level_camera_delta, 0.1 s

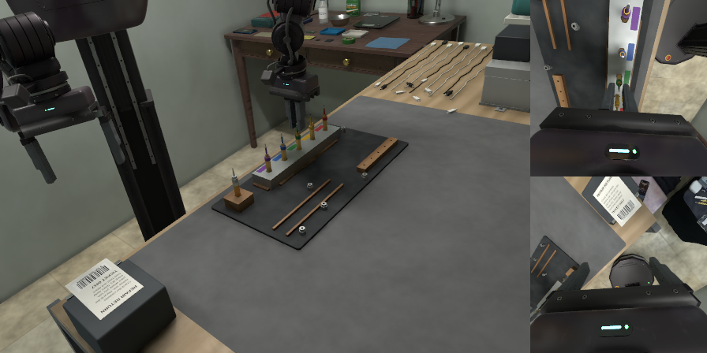R -348 319 594, 12 99 -13, -98 10 -15, 110. L 19 435 895, 0 100 0, -75 0 66, 13. Base. Camera 539, -7 54 84, 99 13 0

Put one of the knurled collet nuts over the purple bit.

L500480500500499500500 B500500500
